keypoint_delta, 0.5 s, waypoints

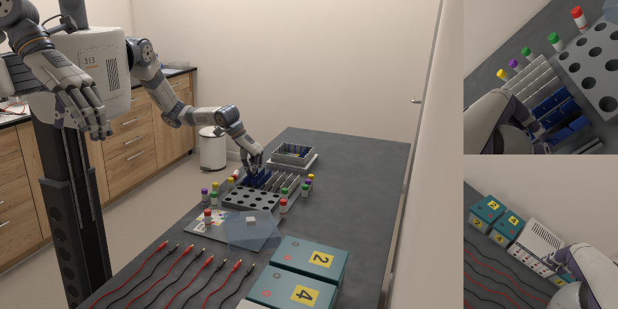R -277 209 652, 0 100 0, 89 0 -45, 96, tips 15 -12 123, 21 106 124, 4 106 125, -13 107 122, -28 104 102. L 62 582 1243, 0 100 0, -89 0 46, 0, tips 15 -39 125, 17 -53 126, 6 -43 74, -10 -41 66, -21 -39 60. Base. Camera 632, -1 38 92, 100 1 0

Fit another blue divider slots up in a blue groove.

R500500500 L510451509500500500500499501t501491497i501509497m500500496r500500496l501500496 B500500500
